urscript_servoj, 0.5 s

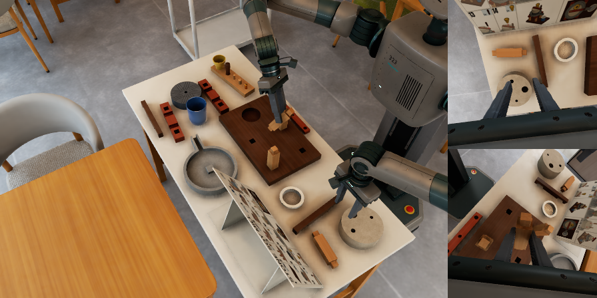R joints 100 61 -95 127 -72 63 125, 482 -178 184, 3 50 -87, 88 40 26, 31. L joints 111 45 -105 118 -78 83 -111, 527 218 177, 0 0 -100, -1 -100 0, 50. Torso joints 610. Base. Camera 1102 530 1258, -28 -52 -81, -86 51 -4
servoj([1.7466, 1.0650, -1.6494, 2.2138, -1.2589, 1.0979, 2.1823]) # right
rq_move(193) # right
servoj([1.9311, 0.7924, -1.8378, 2.0565, -1.3575, 1.4469, -1.9345]) # left
rq_move(155) # left
set_torso([0.610])
set_base([0.000, 0.000, 0.0000])

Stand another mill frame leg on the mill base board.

servoj([1.4461, 1.1861, -1.5962, 1.8207, -0.7844, 0.9827, 1.8547]) # right
rq_move(255) # right
servoj([1.9252, 0.7918, -1.8414, 2.0573, -1.3645, 1.4424, -1.9332]) # left
set_torso([0.614])
set_base([0.000, 0.000, -0.0001])
